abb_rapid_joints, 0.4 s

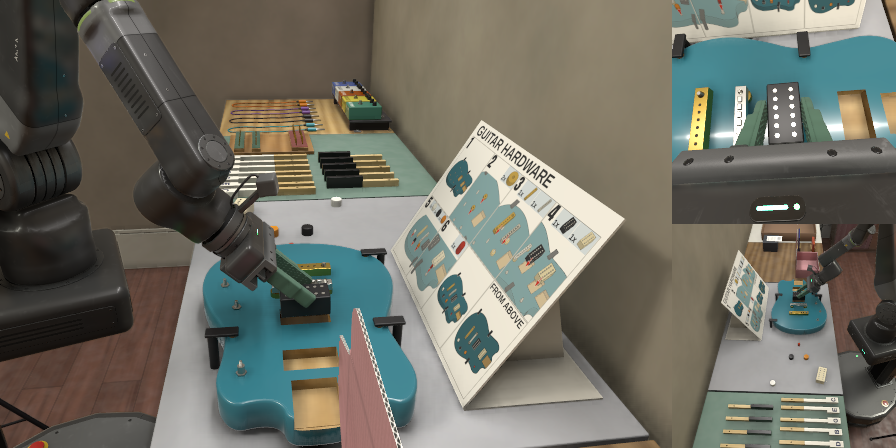R joints 58 33 107 88 28 62, 389 -336 899, 69 -22 -69, -31 -95 0, 37. Torso joints 435. Camera 149 -920 1303, 40 81 -43, 90 -44 2
MoveAbsJ [57.8,32.9,107.1,87.5,27.6,62.5], vmax, fine, tool0;
g_MoveTo 37.0;
Set_torso [435.3];

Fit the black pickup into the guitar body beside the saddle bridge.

MoveAbsJ [58.0,33.5,107.0,88.1,27.5,61.8], vmax, fine, tool0;
g_MoveTo 27.2;
